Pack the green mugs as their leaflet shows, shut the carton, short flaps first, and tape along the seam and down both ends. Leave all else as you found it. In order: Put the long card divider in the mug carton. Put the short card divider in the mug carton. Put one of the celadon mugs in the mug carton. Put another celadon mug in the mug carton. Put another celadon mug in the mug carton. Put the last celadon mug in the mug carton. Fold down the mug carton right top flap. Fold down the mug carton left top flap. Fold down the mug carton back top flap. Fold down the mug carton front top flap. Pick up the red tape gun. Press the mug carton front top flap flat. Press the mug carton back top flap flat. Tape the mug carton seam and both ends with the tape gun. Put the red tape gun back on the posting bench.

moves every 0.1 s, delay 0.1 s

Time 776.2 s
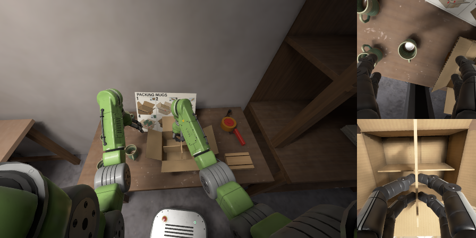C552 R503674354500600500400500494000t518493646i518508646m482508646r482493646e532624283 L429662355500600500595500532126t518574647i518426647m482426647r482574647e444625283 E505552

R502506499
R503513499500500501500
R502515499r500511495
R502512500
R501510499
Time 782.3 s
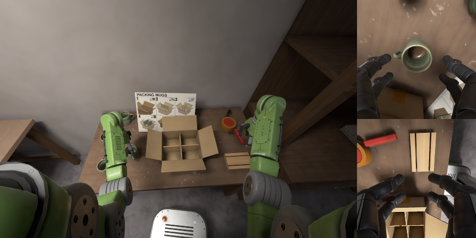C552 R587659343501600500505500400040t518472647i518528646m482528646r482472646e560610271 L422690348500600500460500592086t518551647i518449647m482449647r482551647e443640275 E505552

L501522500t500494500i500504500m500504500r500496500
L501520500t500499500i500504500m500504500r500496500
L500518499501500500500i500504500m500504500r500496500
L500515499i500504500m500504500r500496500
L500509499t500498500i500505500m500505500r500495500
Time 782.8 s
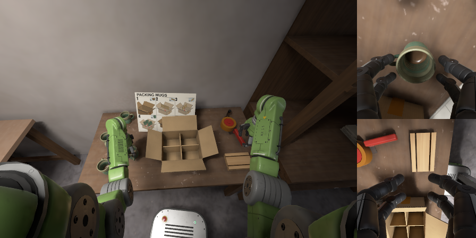C552 R587659343501600500505500400040t518472647i518528646m482528646r482472646e560610271 L423701349500600499461500592073t518544647i518455647m482455647r482545647e443641275 E505552

Lt500496500i500505500m500505500r500495500
Lt500495500i500505500m500505500r500495500
Lt500495500i500505500m500505500r500495500
Lt500495500i500500499m500500499r500495500
Lt500495500i500499500m500499500r500500499
Lt500497499i500506499m500506499r500495499
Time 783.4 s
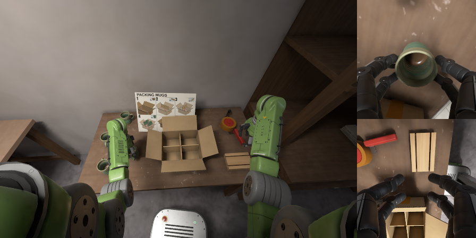C552 R587659343501600500505500400040t518472647i518528646m482528646r482472646e560610271 L423703349500600500461500592062t518538647i518460647m482460647r482538647e443642274 E505552

Lt500494499i500515498m500515498r500489498
Lt500490498i500521496m500521496r500482497
L500497499t500489498i500519497m500519497
L500493499500501500500t500488498i500517497m500517497r500482497
L500483499500502500500
L500473499500505500500
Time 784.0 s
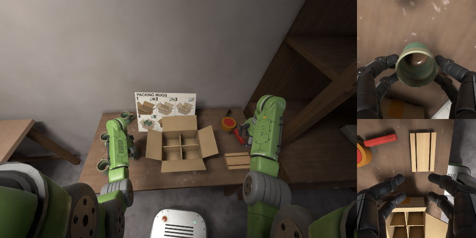C552 R587659343501600500505500400040t518472647i518528646m482528646r482472646e560610271 L423701349500600500462500592059t519538646i518462646m482463646r482538646e444642274 E505552

L500460499500513500500
L501449499500521500500
L504441501500527500500
L510441501499530499500
L521444502499534499500
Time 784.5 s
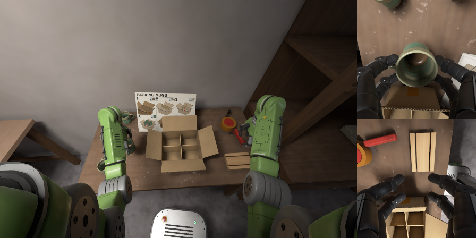C552 R587659343501600500505500400040t518472647i518528646m482528646r482472646e560610271 L424677349499600501494499600059t519537646i518462646m482463646r482537646e443637276 E505552

L534452501499537500500
L546464501500537500500
L555476501500535500500
L561487500499532500500
L564494497499530499500
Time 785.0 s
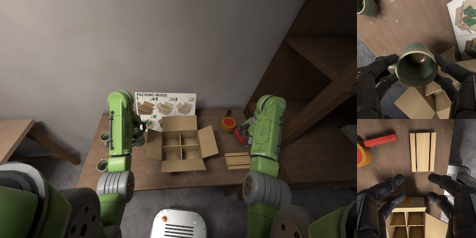C552 R587659343501600500505500400040t518472647i518528646m482528646r482472646e560610271 L445658350499600501555500584059t519537646i518462646m482463646r482537646e448624278 E505552

L563498489500528499500
L562499481500528499500
L561501478500529499500
L558506480500529499500
L546518485499529499500
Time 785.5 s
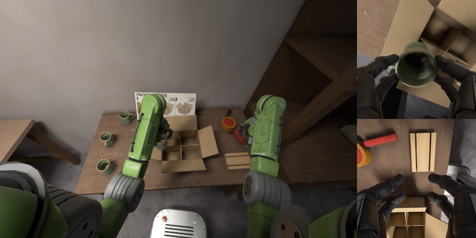C552 R587659343501600500505500400040t518472647i518528646m482528646r482472646e560610271 L478658343499600500589500545059t519537646i518462646m482463646r482537646e457621274 E505552

L531530490499529499500
L516532494500523499500
L506526497500515499500
L500514498500508499500
L499504498
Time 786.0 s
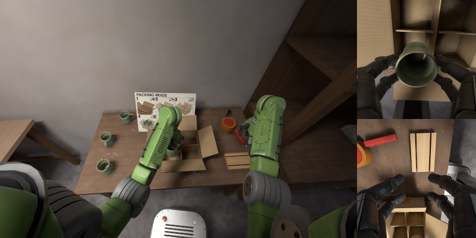C552 R587659343501600500505500400040t518472647i518528646m482528646r482472646e560610271 L490672339499600499600501506059t519537646i518462646m482463646r482537646e460628271 E505552

L499499498501500499500
hold
hold
hold
hold
L499499500
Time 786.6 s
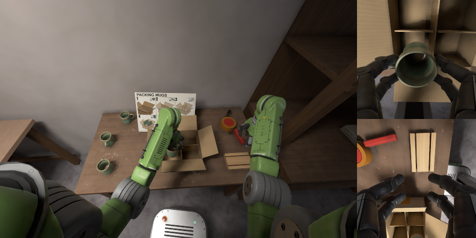C552 R587659343501600500505500400040t518472647i518528646m482528646r482472646e560610271 L490672339500600500600500505059t519537646i518462646m482463646r482537646e459629271 E505552

L498499500
hold
hold
hold
L499512498500499500500
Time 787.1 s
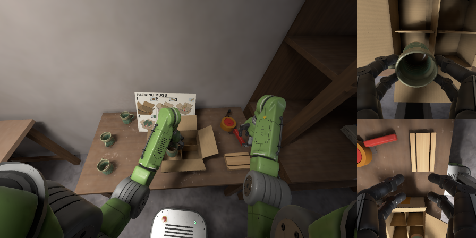C552 R587659343501600500505500400040t518472647i518528646m482528646r482472646e560610271 L490672340500600500600500505059t519537646i518462646m482463646r482537646e459629271 E505552

L499526498500498500500
L499536499500498500500
L499539499500497500500
L499539498501497500500
L499535499501498500500
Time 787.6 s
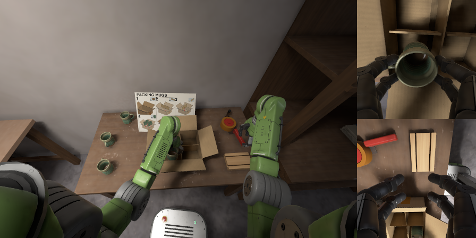C552 R587659343501600500505500400040t518472647i518528646m482528646r482472646e560610271 L489689339500600499600500509059t519537646i518462646m482463646r482537646e459634270 E505552

L499526499501499500500
L499517499501499500500
L499512498
L499509499
L499505499
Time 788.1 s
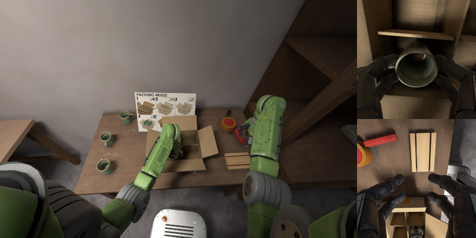C552 R587659343501600500505500400040t518472647i518528646m482528646r482472646e560610271 L489700339499600500599501511059t519537646i518462646m482463646r482537646e458638269 E505552

hold
hold
hold
Lt500494499i500508499m500508499r500491499
Lt500500499i500501500m500501500r500499500
Lt500501500i500499500m500499500r500501500
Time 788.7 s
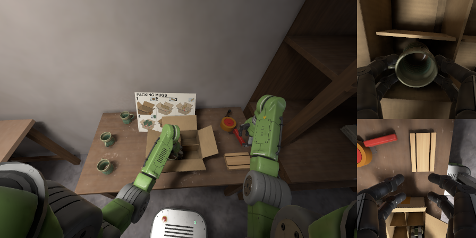C552 R587659343501600500505500400040t518472647i518528646m482528646r482472646e560610271 L489701339500600500599500511060t519538646i518462646m482462646r482538646e458638268 E505552

Lt500502500i500499500m500499500r500502500
Li500499500m500499500
Lt500501500i500499500m500499500r500501500
L500497499
L500491499
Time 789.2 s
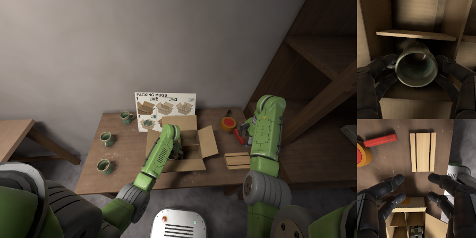C552 R587659343501600500505500400040t518472647i518528646m482528646r482472646e560610271 L489701339500600500599500511064t519540646i518460646m482460646r482540646e458638269 E505552

L500484499
L499480499
L499482499
hold
hold
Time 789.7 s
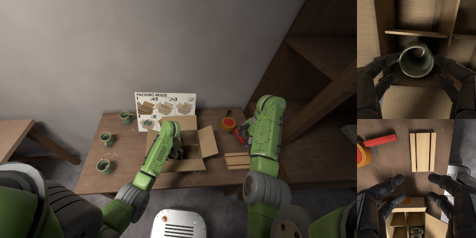C552 R587659343501600500505500400040t518472647i518528646m482528646r482472646e560610271 L489693339500600500599500511065t519540646i518460646m482460646r482540646e458637269 E505552

hold
hold
L500487500500497499500t500505500i500495500m500494500r500506500
L498473501500493499500t500511500i500489500m500489500r500511500
L491461502500483500500
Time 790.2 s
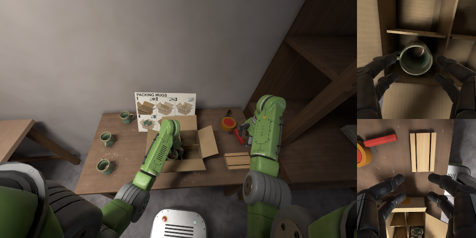C552 R587659343501600500505500400040t518472647i518528646m482528646r482472646e560610271 L489690340500600500599500514070t519543646i518457646m482457646r482543646e458636269 E505552

L481457503499474500500i500494500
L465466506499469500500
L449481508499469500500
L439492514499470501500
L435498518500472501500
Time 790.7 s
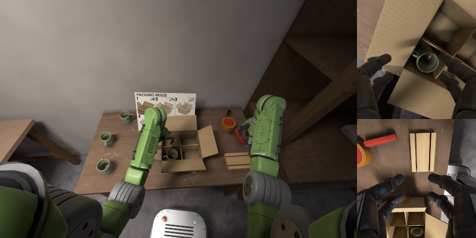C552 R587659343501600500505500400040t518472647i518528646m482528646r482472646e560610271 L472674343501600500581499558086t519551646i518449646m482449646r482551646e455632270 E505552

L431500513500472501500
L427500504500472501500
L425500495500472501500
L425500489500473501500
L426500483500473501500
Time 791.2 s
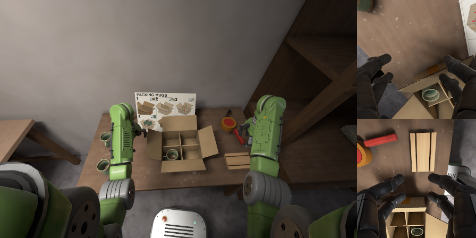C552 R587659342501600500505500400040t518472647i518528646m482528646r482472646e560610271 L436674347501600500543499591086t519551646i518449646m482449646r482551646e448631273 E505552

L429500478499473501500
L433500473499472501500
L437501471499472502500
L442504470500471502500
L447510471500470501500
